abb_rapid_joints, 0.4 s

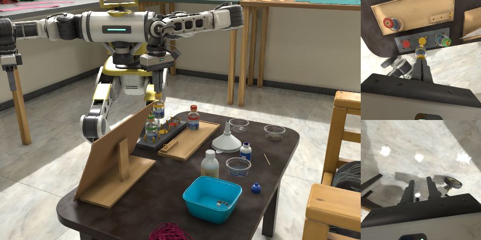R joints 76 77 -65 118 -88 102 -79, 361 -339 173, 0 -1 -100, -86 -51 0, 30. L joints 110 53 -104 120 102 -86 -72, 373 195 175, 1 0 -100, 68 -73 0, 2. Torso joints 32. Base. Camera 1608 360 586, -92 -7 -39, -7 100 -1
T_ROB_R: MoveAbsJ [75.6,76.9,-64.5,118.4,-87.8,101.6,-79.3], vmax, fine, tool0;
T_ROB_R: g_MoveTo 30.4;
T_ROB_L: MoveAbsJ [110.5,52.9,-103.9,120.1,101.6,-86.2,-71.7], vmax, fine, tool0;
T_ROB_L: g_MoveTo 2.3;
Set_torso [31.7];
Set_base [0.0,0.0,0.0];

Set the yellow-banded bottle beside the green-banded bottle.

T_ROB_L: MoveAbsJ [109.9,53.0,-104.1,119.3,101.0,-85.9,-72.6], vmax, fine, tool0;
T_ROB_L: g_MoveTo 0.0;
Set_base [0.1,0.0,0.0];
